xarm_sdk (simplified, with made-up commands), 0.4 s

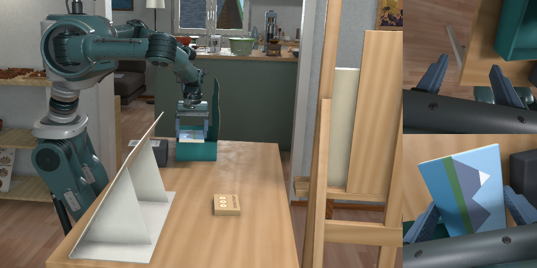R 438 -77 122, -1 0 -100, -100 0 1, 89. L 416 328 163, -3 -25 -97, -12 -96 26, 60. Base. Camera 414 -1687 590, 4 96 -28, 100 -3 2
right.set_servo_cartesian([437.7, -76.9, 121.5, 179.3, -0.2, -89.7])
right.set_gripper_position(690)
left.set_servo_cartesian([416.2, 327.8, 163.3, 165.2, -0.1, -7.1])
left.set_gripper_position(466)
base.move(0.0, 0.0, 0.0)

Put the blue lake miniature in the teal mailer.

right.set_servo_cartesian([443.5, 20.4, 117.6, 179.7, 0.1, -89.1])
right.set_gripper_position(657)
left.set_servo_cartesian([416.2, 327.9, 163.3, 165.1, -0.2, -7.1])
